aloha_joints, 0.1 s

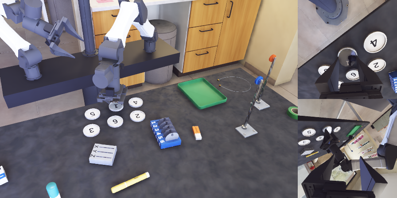R joints 28 -61 149 28 68 32, 212 -124 225, 56 72 -40, -42 67 61, 75. L joints 47 52 64 60 91 12, 364 -34 26, 7 -5 -100, 57 82 0, 50. Camera 1120 -321 661, -68 40 -61, 49 87 3
[0.818, 0.903, 1.112, 1.046, 1.586, 0.211, 0.67, 0.481, -1.067, 2.606, 0.481, 1.182, 0.550, 1.00]

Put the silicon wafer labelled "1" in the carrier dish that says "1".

[0.818, 0.905, 1.109, 1.045, 1.586, 0.211, 0.66, 0.481, -1.067, 2.606, 0.481, 1.182, 0.550, 1.00]
